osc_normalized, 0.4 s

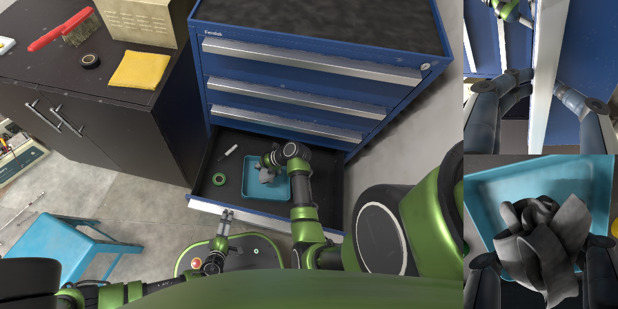R 442 -233 88, 6 -3 -100, -37 -93 0, 24, tips 0 -20 146, 12 21 146, -12 21 146. L 283 -34 120, 91 -41 -7, -7 3 -100, 13, tips 0 15 144, 12 -15 145, -12 -15 145. Base. Camera 94 -12 979, 46 -8 -89, -18 -98 0

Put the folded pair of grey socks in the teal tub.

[0.008, -0.001, -0.242, 0.000, 0.000, 0.000, 0.64, 0.000, 0.000, 0.000, 0.000, 0.000, 0.000, 0.000, 0.000, 0.000, 0.000, 0.000, 0.000, 0.000, 0.000, 0.000, 1.00, 0.000, 0.000, 0.000, 0.000, 0.000, 0.000, 0.000, 0.000, 0.000, 0.000, 0.000, 0.000]
